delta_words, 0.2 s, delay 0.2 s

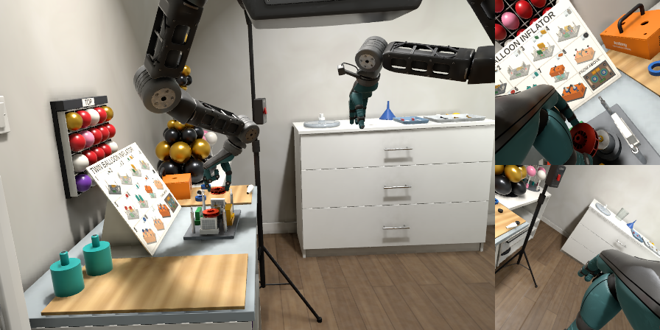R 327 152 1187, 0 100 0, 7 0 100, 96, tips 15 -12 123, 21 106 124, 4 106 125, -13 107 122. L -122 353 1260, -1 100 0, 100 1 -5, 29, tips 14 -15 124, 15 -72 125, 6 -45 63, -10 -42 56. Base. Camera 476, -1 22 98, 100 6 0

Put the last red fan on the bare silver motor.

R right 0 L left 13 down 29 away 17 ccw 1 close 15t501482497i502518496m500500500r500500500 B500500500
